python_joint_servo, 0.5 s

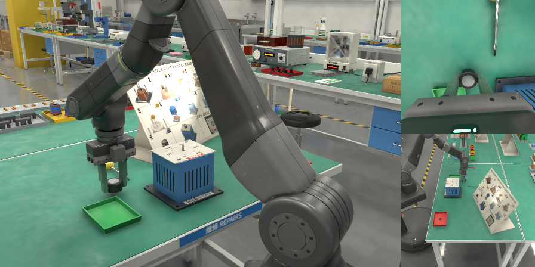R joints 20 42 82 0 56 15, 528 -242 30, 0 0 -100, -57 -82 0, 41. Torso joints 347. Base. Camera 86 553 469, 25 -91 -32, -96 -26 1
arm.servo_j([0.353, 0.740, 1.433, 0.000, 0.971, 0.258])
arm.gripper.move(0.041)
torso.move(0.347)
base.move(0.000, 0.000, 0.000)

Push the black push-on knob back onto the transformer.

arm.servo_j([0.404, 0.556, 1.412, 0.000, 1.176, 0.208])
arm.gripper.move(0.031)
